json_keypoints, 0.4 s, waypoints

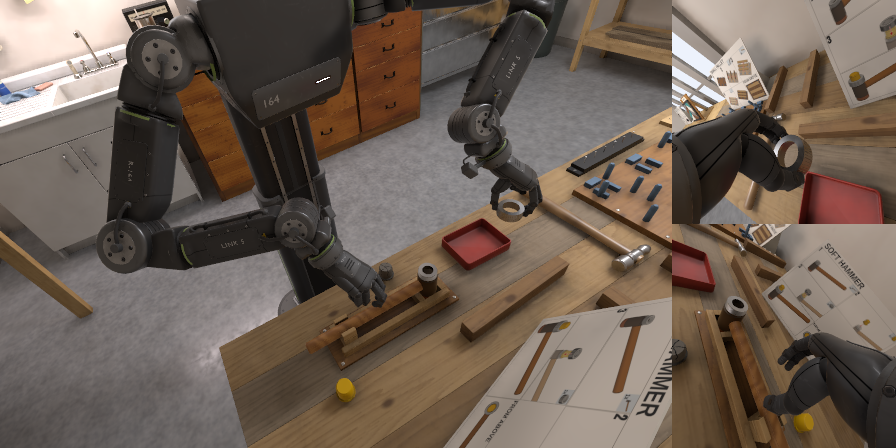R 409 -92 125, 0 0 -100, 88 47 0, 44, tips 13 11 104, 20 67 105, 6 68 105, -8 34 56, -18 33 50. L 461 255 168, 0 0 -100, -82 -58 0, 41, tips 13 -11 105, 20 -65 105, 5 -63 106, -9 -36 47, -18 -35 43. Base. Camera 738 -272 688, -65 31 -70, 55 82 -15
{"right": {"points": [409.9, -92.4, 244.7, 381.3, -106.9, 124.8, 437.5, -77.2, 124.6], "thumb": [12.9, 11.1, 104.5], "index": [20.5, 67.1, 105.1], "middle": [5.6, 67.6, 105.5], "ring": [-8.0, 33.8, 55.8], "little": [-18.1, 33.1, 49.9]}, "left": {"points": [460.7, 254.6, 288.1, 436.0, 237.1, 168.0, 485.5, 272.4, 168.1], "thumb": [12.6, -10.9, 104.5], "index": [19.8, -65.2, 105.4], "middle": [5.1, -63.5, 105.7], "ring": [-8.9, -36.1, 46.8], "little": [-18.3, -35.1, 42.6]}, "base": [0.0, 0.0, 0.000]}

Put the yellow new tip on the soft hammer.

{"right": {"points": [468.6, -176.3, 227.1, 437.8, -184.8, 107.1, 499.2, -167.9, 107.0], "thumb": [12.9, 11.2, 104.5], "index": [20.4, 66.4, 105.1], "ring": [-8.0, 33.8, 55.9], "little": [-18.0, 33.1, 49.9]}, "left": {"points": [460.8, 254.6, 288.2, 442.0, 241.5, 168.2, 479.6, 268.3, 168.3], "thumb": [13.4, -31.9, 100.5], "index": [19.0, -55.0, 103.4], "middle": [5.1, -53.7, 103.2], "ring": [-9.0, -36.3, 46.5], "little": [-17.9, -35.1, 42.7]}, "base": [-0.1, 0.1, 0.000]}
